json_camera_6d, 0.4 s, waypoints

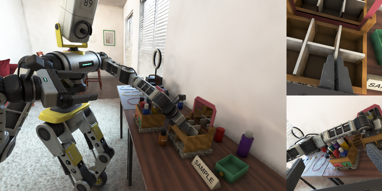R -186 -33 439, 68 -11 73, 62 62 -49, 110. L 212 156 671, 65 64 41, 25 33 -91, 3. Base. Camera 473, 5 -94 -33
{"right": {"position": [-0.186, -0.033, 0.439], "rotation": [0.396, -0.779, -0.486, 0.618, 0.618, -0.486], "gripper": 0.110}, "left": {"position": [0.212, 0.156, 0.671], "rotation": [0.715, -0.697, -0.052, 0.251, 0.325, -0.912], "gripper": 0.003}, "base": [0.000, 0.000, 0.000]}

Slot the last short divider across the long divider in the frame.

{"right": {"position": [-0.186, -0.033, 0.439], "rotation": [0.396, -0.779, -0.486, 0.618, 0.617, -0.486], "gripper": 0.110}, "left": {"position": [0.212, 0.156, 0.672], "rotation": [0.717, -0.696, -0.052, 0.252, 0.328, -0.910], "gripper": 0.016}, "base": [0.000, 0.000, 0.000]}
